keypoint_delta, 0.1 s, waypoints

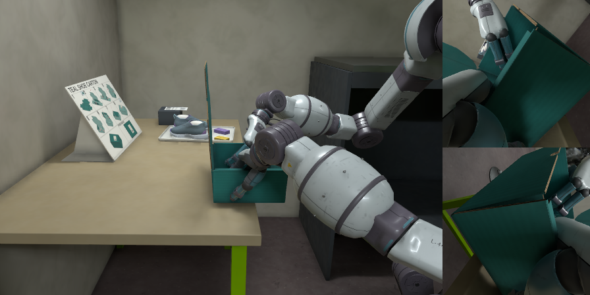R 42 409 1174, -66 75 6, -3 6 -100, 3, tips 21 46 153, 30 69 152, 6 69 153. L 40 406 917, -45 88 12, 6 17 -98, 4, tips 21 -49 151, 29 -72 152, 6 -75 154. Base. Camera 1217, 0 29 96, 100 -1 0

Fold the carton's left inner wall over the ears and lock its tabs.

R498508502500500493500500502t505535484i499486494m501490496 L510506500480489501480491492t506475489i500508496m501512494 B500500499
